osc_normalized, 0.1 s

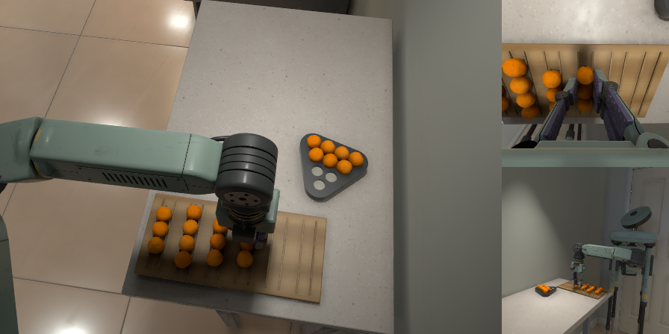R 530 -308 39, 0 0 -100, -18 -98 0, 25. Camera 330 -307 713, 43 -1 -90, -3 -100 0

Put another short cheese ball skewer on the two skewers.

[0.000, 0.001, 0.048, 0.001, 0.000, 0.029, 0.69]
